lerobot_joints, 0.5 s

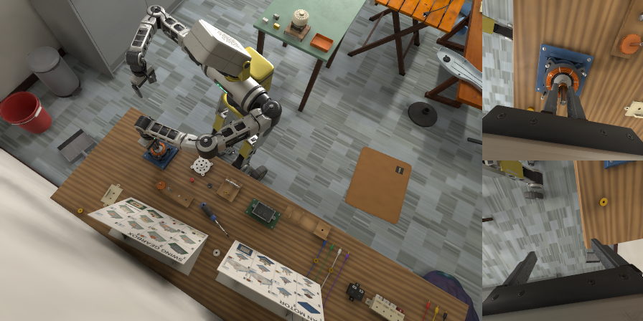R joints 122 90 -114 128 -85 97 -67, 306 -358 162, 0 0 -100, 97 26 0, 105. L joints 89 -9 -93 59 -90 87 -7, 465 -104 102, 0 0 -100, 97 25 0, 17. Torso joints 429. Base. Camera 600 582 1394, -27 -25 -93, -72 69 3
{"right_j1.pos": 122.4, "right_j2.pos": 89.8, "right_j3.pos": -113.8, "right_j4.pos": 128.1, "right_j5.pos": -84.6, "right_j6.pos": 96.9, "right_j7.pos": -66.6, "right_grip.pos": 95, "left_j1.pos": 88.8, "left_j2.pos": -9.1, "left_j3.pos": -92.9, "left_j4.pos": 59.3, "left_j5.pos": -89.7, "left_j6.pos": 87.2, "left_j7.pos": -7.0, "left_grip.pos": 15, "t1.pos": 428.6, "forward.pos": 0.0, "left.pos": 0.0, "turn_left.pos": 0.0}

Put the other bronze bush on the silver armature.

{"right_j1.pos": 122.4, "right_j2.pos": 89.8, "right_j3.pos": -113.8, "right_j4.pos": 128.1, "right_j5.pos": -84.6, "right_j6.pos": 96.9, "right_j7.pos": -66.6, "right_grip.pos": 95, "left_j1.pos": 87.6, "left_j2.pos": -9.2, "left_j3.pos": -93.6, "left_j4.pos": 59.1, "left_j5.pos": -90.3, "left_j6.pos": 86.0, "left_j7.pos": -7.1, "left_grip.pos": 24, "t1.pos": 428.6, "forward.pos": 0.0, "left.pos": 0.0, "turn_left.pos": 0.0}
